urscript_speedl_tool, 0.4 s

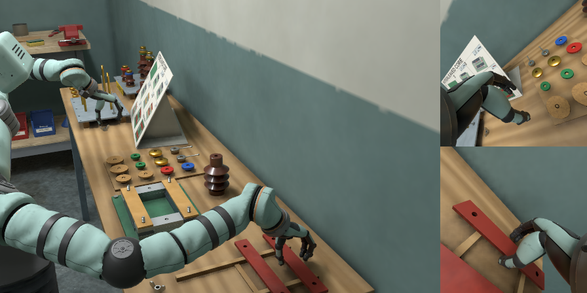R 155 668 888, 2 100 1, 92 -2 38, 44, tips 13 11 104, 18 67 105, 4 68 105. L -377 541 1477, 0 100 0, -80 0 -59, 53, tips 13 -7 104, 17 -72 105, 3 -72 105. Base. Camera 1493, -1 40 92, 100 2 0

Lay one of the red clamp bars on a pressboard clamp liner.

speedl(in_tool([0.001, 0.002, 0.008, 0.00, 0.00, 0.00]), a=5) # right
rq_move(124) # right
set_thumb([0.000, -0.001, 0.000]) # right
set_index([0.000, 0.002, 0.000]) # right
set_middle([0.000, -0.004, 0.000]) # right
speedl(in_tool([0.000, 0.000, 0.000, 0.00, 0.00, 0.00]), a=5) # left
rq_move(87) # left
set_thumb([0.000, 0.000, 0.000]) # left
set_index([0.000, 0.000, 0.000]) # left
set_middle([0.000, 0.000, 0.000]) # left
set_base([0.000, 0.000, 0.000])
